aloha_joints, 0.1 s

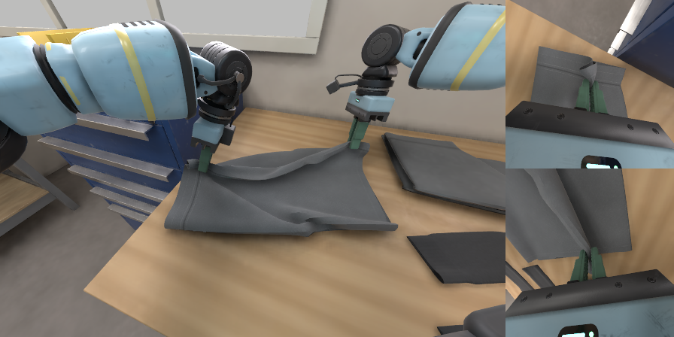R joints -23 138 60 74 121 -96 -50, 582 -336 874, -20 5 -98, 95 -24 -20, 9. L joints 147 4 -104 69 -72 106 -42, 562 56 865, -9 35 -93, 96 -21 -16, 4. Torso joints 229. Base. Head -9 43. Camera 249 -13 1132, 72 -11 -68, -15 -99 0
[2.571, 0.062, -1.816, 1.205, -1.259, 1.849, -0.731, 0.04, -0.404, 2.412, 1.043, 1.288, 2.106, -1.677, -0.877, 0.08, 0.229, 0.000, 0.000, 0.000, -0.151, 0.751]

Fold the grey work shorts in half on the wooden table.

[2.553, 0.010, -1.857, 1.097, -1.225, 1.865, -0.795, 0.01, -0.460, 2.458, 1.039, 1.181, 2.124, -1.703, -0.936, 0.05, 0.229, 0.000, 0.000, 0.000, -0.149, 0.750]
